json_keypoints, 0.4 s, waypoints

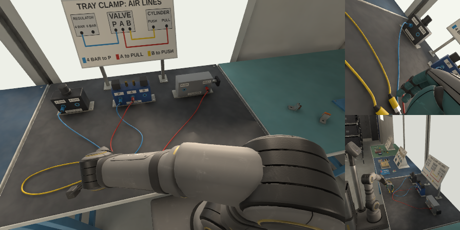R 275 301 46, 0 0 -100, 97 25 0, 31, tips 13 18 104, 18 62 106, 3 62 105. Base. Head -12 49. Camera 15 143 555, 64 -14 -75, -21 -98 0
{"arm": {"points": [275.1, 301.1, 165.8, 250.7, 294.5, 45.8, 300.1, 307.2, 45.9], "thumb": [12.6, 18.1, 104.2], "index": [17.6, 61.8, 105.6], "middle": [3.2, 61.6, 105.1]}, "base": [0.0, 0.0, 0.000], "head": [-0.208, 0.854]}

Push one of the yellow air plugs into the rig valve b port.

{"arm": {"points": [267.9, 304.8, 141.1, 248.8, 299.0, 21.2, 285.8, 310.2, 21.0], "thumb": [12.7, 23.8, 103.7], "index": [17.6, 55.0, 104.9], "middle": [3.2, 56.8, 104.7]}, "base": [0.0, -0.2, 0.000]}
